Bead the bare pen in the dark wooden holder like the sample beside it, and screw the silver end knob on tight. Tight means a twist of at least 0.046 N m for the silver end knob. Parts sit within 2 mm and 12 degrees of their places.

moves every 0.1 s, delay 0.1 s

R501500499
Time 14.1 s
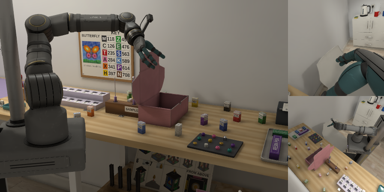C516 R511544520576561478464512407081t513490603i518589604m503590605e407520539

Rm500499500
Ri498500500m500484499
Ri496500500m500463488
Ri496500500m501452468
Ri497500500m502463463
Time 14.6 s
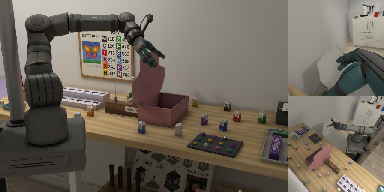C516 R511544520576561478465511407069t513490603i515589604m504554594e407520539

Rm502483472
hold
Rm500498494
Rm500500496
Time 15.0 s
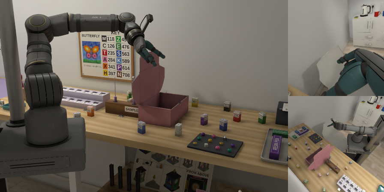C516 R511544520576561478465511407061t513490603i513589604m505537566e407520539

R501500498
R502500497m500500498 B500500502
R503500495500501500500m500500499 B499500504
R504499493500502500500 B498501507
R505499490500503500500 B498501509
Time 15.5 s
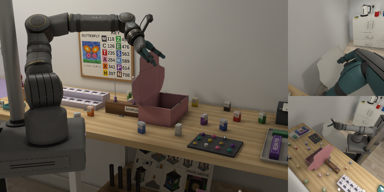C516 R511544520576561479465511407061t513489603i513589604m505537563e406520539

R506499488500503500500 B498501511
R508500486500503500500 B498500513
R510500484500504500500 B497501515
R510500482500505500500 B496501517
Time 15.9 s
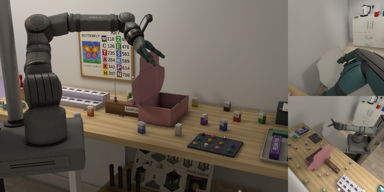C516 R510544521576561479465511407061t513489603i513589604m505537562e406520539

R511500480500505500500 B496502518
R512500478500505500500 B496501520
R513500476500506500500 B496501521
R514500475500506500500 B495501523
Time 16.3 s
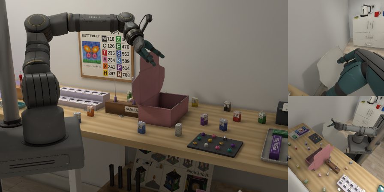C516 R510544521577561479465511407061t513489603i513589604m505537562e406519541

R514500473500507500500 B495502524
R515500473500507500500 B495502525
R516500472500507500500 B495502525
R516500471501507500500 B495502525
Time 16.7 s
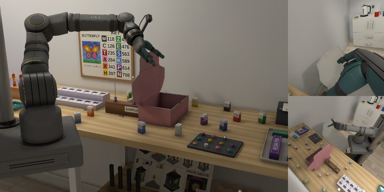C516 R510544521576561478465511407061t513489603i513589604m505537562e405519542

R516499471501507500500 B494502526
R515500471500508500500 B494501526
R515500471500508500500e521497500 B494501526
R516500470500508500500 B495502526
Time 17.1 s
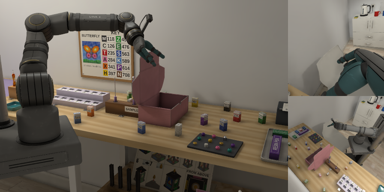C516 R510544520576561479464512407061t513489603i513589604m505537562e405519543

R516500471500507500500 B495502526
R515499472500507500500 B495502525
R515500473500507500500 B495501523
R514499473500506500500 B495501522
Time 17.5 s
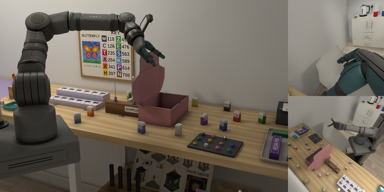C516 R510544519576561478464512408061t513489603i513589604m505537562e406518544

R514500475500506500500 B496501521
R513500477500506500500 B496502521
R512500479500506500500 B496502519
R510500481500505500500 B496501517
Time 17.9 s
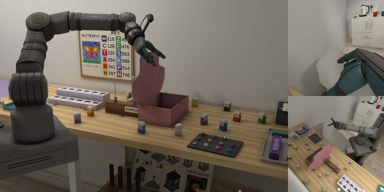C516 R511544518576561477463512408061t513489603i513589604m505537562e406518544

R509500481500504500500 B497501515
R509500483500504500500 B498501513
R508500486 B498501511
R506500489500503500500 B498500509
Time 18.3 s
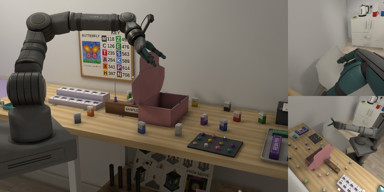C516 R511544518576561477462512408061t513489603i513589604m505537562e407518545

R505500491500502500500 B498500507
R504500493 B499500505
R503500496500501500500
hold
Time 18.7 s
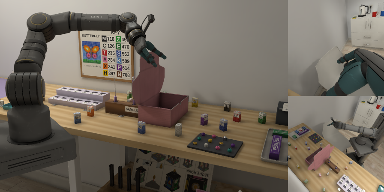C516 R511544517576561476462512408061t513489603i513589604m505537562e407519545

hold
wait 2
R500497500
R499492502501498499500
R498484504502496497500
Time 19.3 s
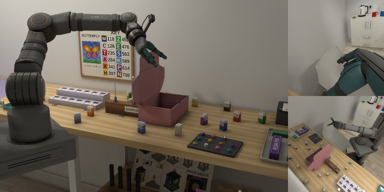C516 R511544517576561476462512408061t513489603i513589604m505537562e407518545

R496475506503494496500
R494466507504493494500
R491458508506491493500
R489452507507489492500
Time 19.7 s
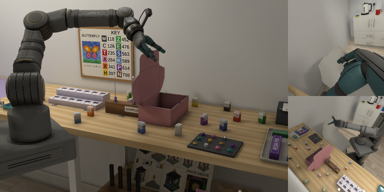C516 R510538518579559481467515407061t513489603i513589604m505537562e404516543

R487447505509487492500
R486445500510486492500e472479468
R486445495511486492500e474478462
R487449488512485493500e476477456
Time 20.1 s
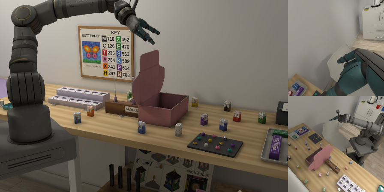C516 R507523521585553496480525405061t513489603i513589604m505537562e396511536

R491455481513485495500e481478452
R496464475513485497500e487478448
R503475470513485499500e495479446
R511488468512486502500e504481446
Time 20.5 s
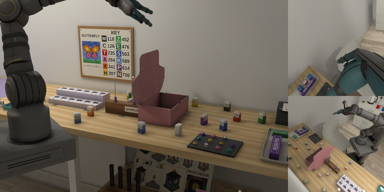C516 R503507516587546518498540408061t513489603i513589604m505537562e389503518

R519503467511486505500e513483447
R527518470509486508500e522486451
R533532474506486510500e529489456
R537545480503487512500e536492464
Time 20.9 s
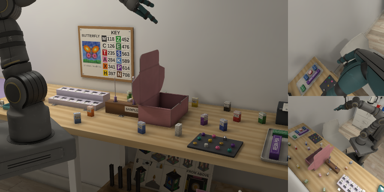C516 R507506508582546534509549413061t513489603i513589604m505537562e391499506

R538556486499487514500e540494473
R537564493495487515500e543497482
R535568499491487515500e544499492
R531569504488487514500
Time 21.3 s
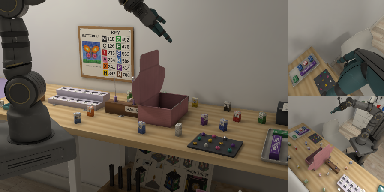C516 R517521503569556546514552416061t513489603i513589604m505537562e402497496

R526566508485487513500
R521561510483487512500e535505517
R517554511481488510500e530507522
R513546512480488508500e524508528
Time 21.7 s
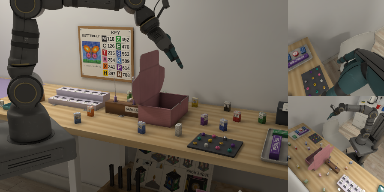C516 R526544505552573545519541411061t513489603i513589604m505537562e417498499

R510536512479488506500e518508531
R508527511479488504500e513508531
R506518510480489503500e508507530
R505512510481490501500e504507528
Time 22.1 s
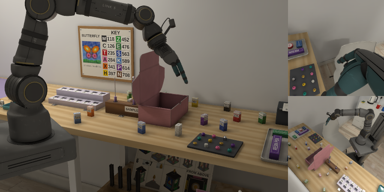C516 R528555508542584534529524407061t513489603i513589604m505537562e422500508

R504506509483491500500e501506525
R503502508485492499500e499506522
R503499507488494499500e498505518
R502497506491495499500e497504515
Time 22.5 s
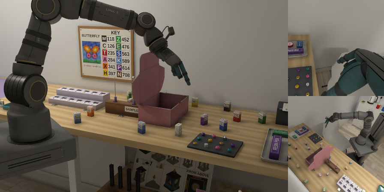C516 R529558510539589523537507408061t513489603i513589604m505537562e422502515

R501497505494497499500
R501498503496498499500
hold
hold
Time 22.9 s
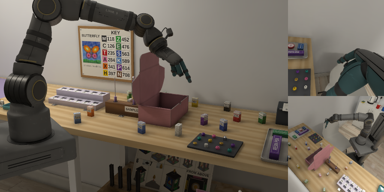C516 R530557512539591518541500409061t513489603i513589604m505537562e422503518

hold
hold
R503512500t500505501i500495501
R506526500t500509500i499490499
R511545501t500512496i500488494
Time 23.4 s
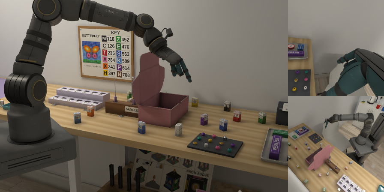C516 R530557512539591517541500409059t513490603i513588604m505537562e422503518

R514559501t500513489i500486487
R516570501t500512487i500489488
R517575501t500510490i500490492
R517575501t501511495i501490498
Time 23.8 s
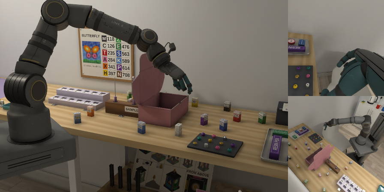C516 R533572512539591517541500409034t513507596i513569594m505537562e427507524

R516571501t501510498i501495500
R513559501t501505499i501495500
R510545500t500502500i500497500
R506528500i500497500
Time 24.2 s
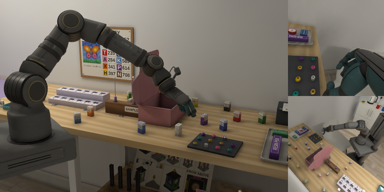C516 R539596513539591517541500409019t514518590i514561592m505537562e439519532

hold
Rt500502500
Rt500502499i501496499m500500499
Rt500502500i500499500m500499500
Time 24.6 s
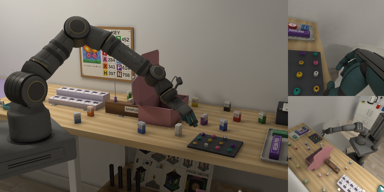C516 R540601513539591517541500409017t514518591i514559592m505537562e440522533

Rt500502499i500498499m500499500
R502500500500500501500t500501500i499502500m500500501
R509505500
R520510500
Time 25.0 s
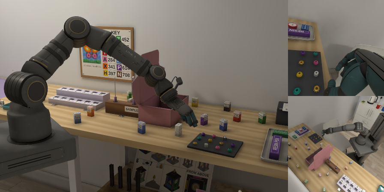C516 R540601513538591517541500409014t514521590i514558591m505536563e441522533

R534518501500501500500
R545525501
R552529501
R552529501501501500500
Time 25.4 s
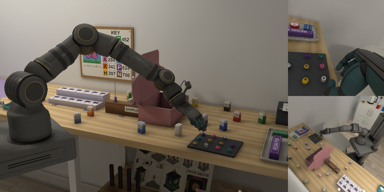C516 R550606513538591517540500408014t514521590i514558591m505536563e447528532

R544525500501501500500
R533519500
R520512500
hold
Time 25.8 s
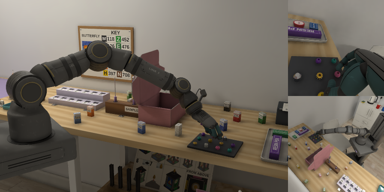C516 R563614513538591517539501408014t514521590i514558591m505536563e460544527

hold
hold
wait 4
R502501501
R503502502
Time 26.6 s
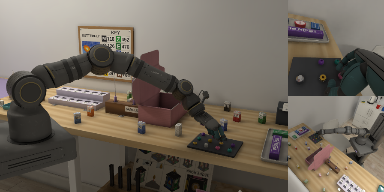C516 R564615513538591517539501408014t514521590i514558591m505537563e460545526

R505504502
R506504502
R506505502500501500500
R506504503
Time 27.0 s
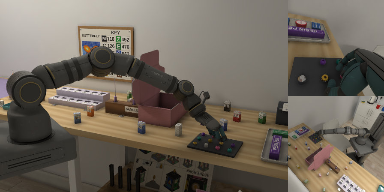C516 R566616514538591517539500408014t514521590i514558591m505537563e462547525

R506505503
R506504503500500499500
R505505502
R505505502
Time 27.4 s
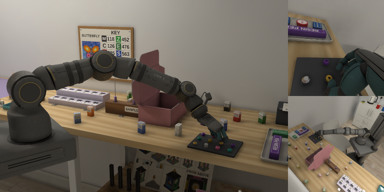C516 R567617515539591516538500408014t514521590i514558591m505537563e463551525

R504506502
R503507501
R502507501
R501506500
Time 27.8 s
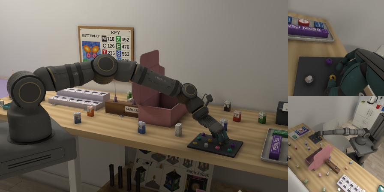C516 R569619516539591516539500408014t514521590i514558591m505536563e464553524

R500506500
R500505500
R500504500
R500503500
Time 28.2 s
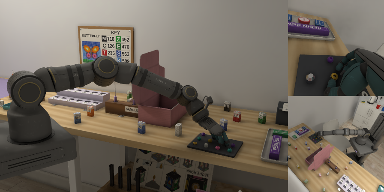C516 R569621516539591516539500408014t514521590i514558591m505537563e464555524

R500503500
R500503500
R500503500
R500504500
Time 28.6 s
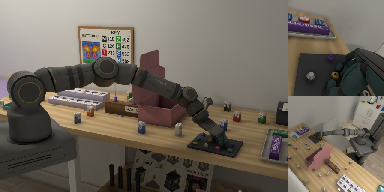C516 R569622516539590517539500408014t514521590i514559591m505537563e464555524

hold
R500500500
Ri500500501
hold
